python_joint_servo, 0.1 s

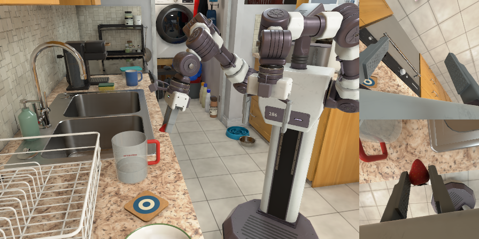R joints 138 23 -135 85 -70 26 3, 606 -275 107, 27 -16 -95, -65 -76 -5, 32. L joints 143 -5 -127 71 -73 62 156, 515 16 171, 0 0 -100, 0 100 0, 104. Torso joints 579. Camera 1246 215 491, -76 -52 -39, -56 83 0
right.servo_j([2.410, 0.402, -2.363, 1.485, -1.221, 0.462, 0.061])
right.gripper.move(0.032)
left.servo_j([2.491, -0.079, -2.219, 1.237, -1.280, 1.086, 2.730])
left.gripper.move(0.104)
torso.move(0.579)

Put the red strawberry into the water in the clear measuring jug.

right.servo_j([2.443, 0.412, -2.372, 1.456, -1.184, 0.461, -0.129])
left.servo_j([2.491, -0.079, -2.220, 1.236, -1.280, 1.086, 2.729])
